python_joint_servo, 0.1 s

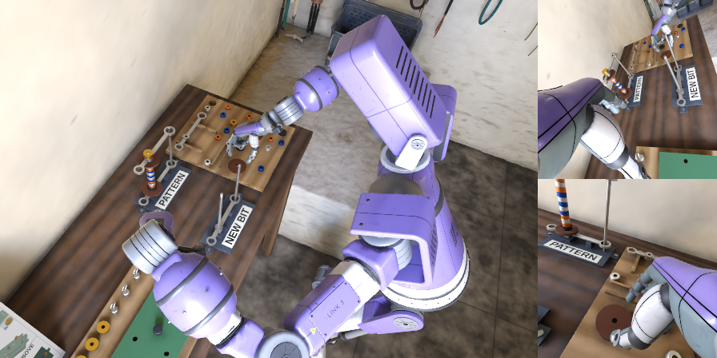R joints 96 63 -103 117 35 -39 90, 482 -159 52, 1 37 -93, 100 -3 0, 30, tips 15 16 124, 14 77 125, 6 44 74, -10 40 66. L joints 85 68 -39 92 105 -87 -40, 478 326 267, 0 0 -100, -47 88 0, 96, tips 15 12 123, 21 -106 124, 4 -106 125, -13 -107 122. Torso joints 467. Base. Camera 214 745 1156, 11 -61 -78, -93 -34 13
right.servo_j([1.684, 1.095, -1.796, 2.046, 0.603, -0.684, 1.570])
right.gripper.move(0.030)
right.move_thumb(0.015, 0.016, 0.124)
right.move_index(0.014, 0.077, 0.125)
right.move_middle(0.006, 0.044, 0.074)
right.move_ring(-0.010, 0.040, 0.066)
left.servo_j([1.479, 1.186, -0.689, 1.601, 1.832, -1.524, -0.691])
left.gripper.move(0.096)
left.move_thumb(0.015, 0.012, 0.123)
left.move_index(0.021, -0.106, 0.124)
left.move_middle(0.004, -0.106, 0.125)
left.move_ring(-0.013, -0.107, 0.122)
torso.move(0.467)
base.move(0.000, 0.000, 0.000)

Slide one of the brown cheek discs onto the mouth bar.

right.servo_j([1.650, 1.057, -1.794, 2.029, 0.544, -0.693, 1.621])
right.move_middle(0.006, 0.044, 0.075)
right.move_ring(-0.010, 0.041, 0.065)
left.servo_j([1.480, 1.186, -0.689, 1.603, 1.832, -1.524, -0.690])
